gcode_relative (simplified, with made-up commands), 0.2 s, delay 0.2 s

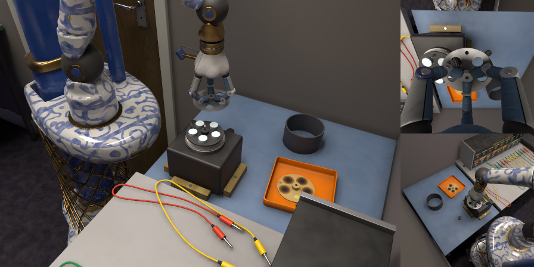R 338 219 957, -1 0 -100, 15 99 0, 17, tips 0 -17 132, 14 8 132, -14 8 132. Base. Camera 921 -311 1516, -58 49 -65, 65 76 -1

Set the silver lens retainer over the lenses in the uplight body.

G91 G1 X14.0 Y-18.9 Z-8.0 A0.0 B-0.1 C-0.2 S1.6
M100 (index) 1.1 -0.7 -0.5
